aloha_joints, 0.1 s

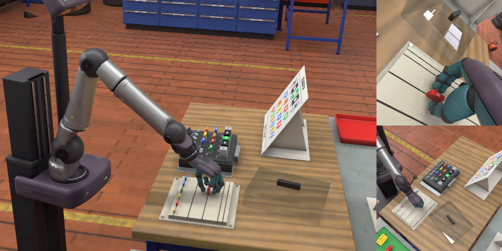R joints -12 19 -10 105 27 19 -32, 581 67 33, 4 0 -100, 98 22 4, 23, tips 15 28 124, 23 66 126, 6 66 126, -10 40 66, -21 39 59. Torso joints 548. Base. Camera 1057 -1339 935, -34 85 -41, 92 38 3
[-0.203, 0.335, -0.167, 1.831, 0.477, 0.328, -0.557, 0.24, 0.015, 0.028, 0.124, 0.023, 0.066, 0.126, 0.006, 0.066, 0.126, -0.010, 0.040, 0.066, -0.021, 0.039, 0.059, 0.548, 0.000, 0.000, 0.000]

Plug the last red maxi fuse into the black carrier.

[-0.203, 0.335, -0.167, 1.832, 0.477, 0.327, -0.557, 0.21, 0.015, 0.030, 0.124, 0.023, 0.063, 0.126, 0.006, 0.063, 0.126, -0.010, 0.040, 0.065, -0.021, 0.039, 0.058, 0.548, 0.000, 0.000, 0.000]
